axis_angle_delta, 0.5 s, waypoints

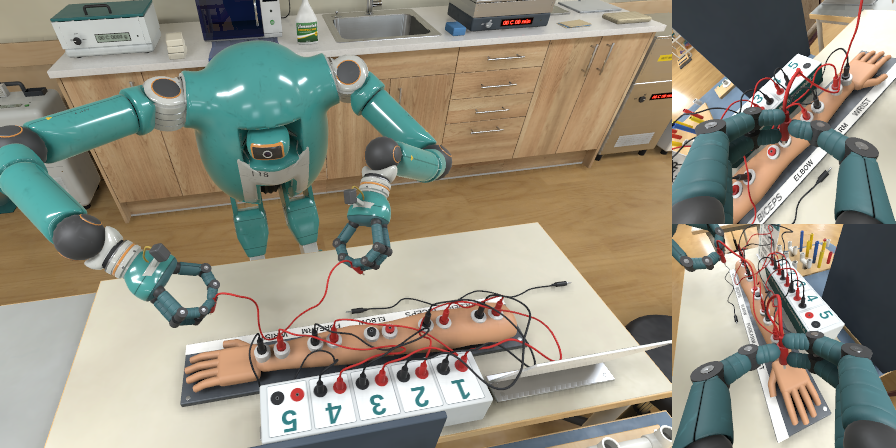R 613 -199 215, 40 73 -55, 88 -48 0, 4, tips 0 -12 131, 12 7 131, -12 10 132. L 611 63 214, 68 -48 -55, -72 -58 -38, 4, tips 0 13 130, 12 -7 131, -12 -10 131. Base. Camera 1084 -122 780, -71 22 -67, 31 95 -1

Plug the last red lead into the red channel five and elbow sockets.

right position: 9.8 7.4 -2.9; rotation: 0.83 -0.51 -0.21 15.6; gripper: 0.0; thumb: 0.0 1.7 -1.2; index: 0.0 -1.2 -0.8; middle: 0.0 -1.6 -1.0
left position: 4.3 3.9 -2.3; rotation: -0.81 -0.13 0.57 29.9; gripper: 0.0; thumb: 0.0 -1.4 -0.9; index: 0.0 1.0 -0.6; middle: 0.0 1.3 -0.7
base: 0.0 0.0 0.0
